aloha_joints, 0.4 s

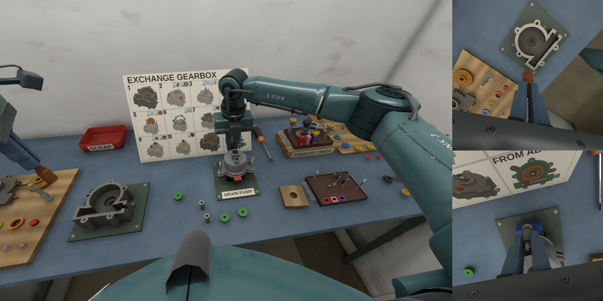R joints 85 23 -88 78 -94 89 55, 526 -94 956, -1 0 -100, 1 -100 0, 12. L joints 107 71 -89 113 -78 103 -22, 391 328 1101, 1 0 -100, -91 -42 -1, 5. Torso joints 424. Base. Head -9 45. Camera 110 -12 1355, 70 -11 -70, -15 -99 0
[1.863, 1.233, -1.545, 1.970, -1.364, 1.803, -0.376, 0.04, 1.479, 0.399, -1.543, 1.369, -1.644, 1.550, 0.960, 0.11, 0.424, 0.000, 0.000, 0.000, -0.149, 0.780]

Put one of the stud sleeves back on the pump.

[1.864, 1.233, -1.545, 1.969, -1.364, 1.804, -0.376, 0.00, 1.506, 0.401, -1.529, 1.376, -1.626, 1.578, 0.963, 0.25, 0.424, 0.000, 0.000, 0.000, -0.149, 0.780]
